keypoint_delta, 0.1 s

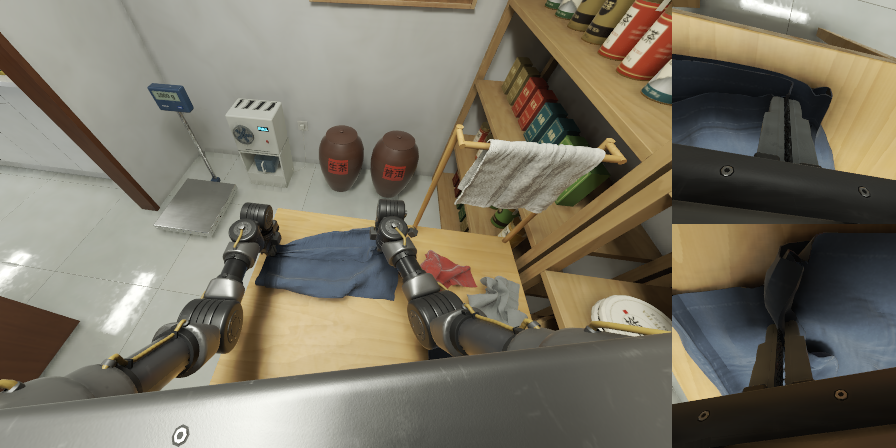R 156 765 444, 0 100 1, -1 1 -100, 4. L -226 769 432, 0 100 0, 18 0 98, 3. Base. Head -6 54. Camera 1601, 0 81 58, 100 0 0

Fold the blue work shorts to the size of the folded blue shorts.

R500500501500500495500500504 L500500500498500496500500505
